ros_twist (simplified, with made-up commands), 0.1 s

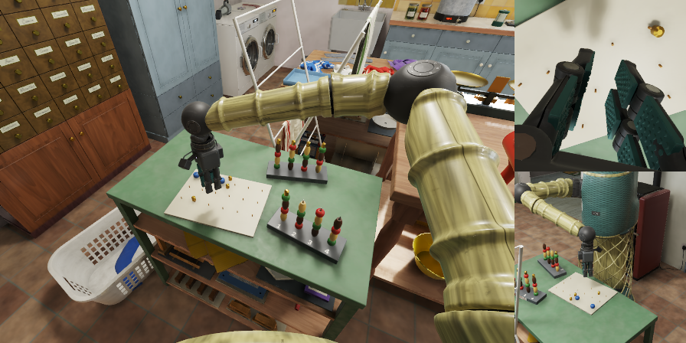R 689 148 119, -1 -1 -100, 84 53 -1, 23. Base. Head 0 43. Camera 133 -1 680, 74 0 -68, 0 -100 0

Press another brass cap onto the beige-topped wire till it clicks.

twist: {linear: {x: 0.058, y: 0.171, z: -0.102}, angular: {x: 0.01, y: 0.00, z: -0.23}}
gripper: {position: 0.023}
cmd_vel: {linear: {x: 0.000, y: 0.000}, angular: {z: 0.00}}
head: {pan: 0.00, tilt: 0.00}
